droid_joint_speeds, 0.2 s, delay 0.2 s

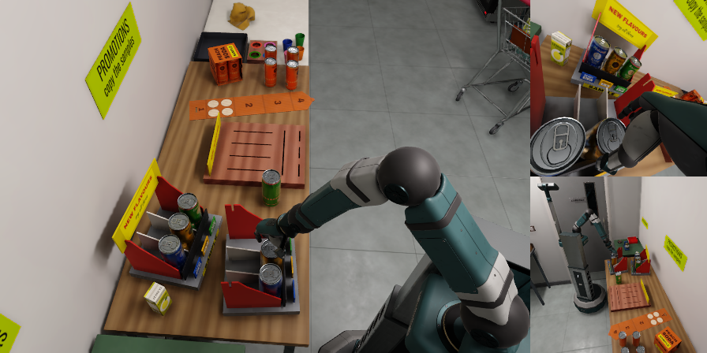R joints 99 40 115 -4 6, 0 -512 1084, 8 12 -99, -23 -96 -14, 52, tips 14 1 124, 15 92 126, 6 43 71. Torso joints 890. Base. Camera 484 -257 2110, -54 -30 -78, -48 88 -1

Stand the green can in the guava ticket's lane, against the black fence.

[0.01, -0.07, 0.01, 0.06, -0.01, 0.46, 0.000, 0.000, 0.000, 0.000, 0.000, 0.000, 0.000, 0.000, 0.000, 0.000, 0.000, 0.000, 0.00]
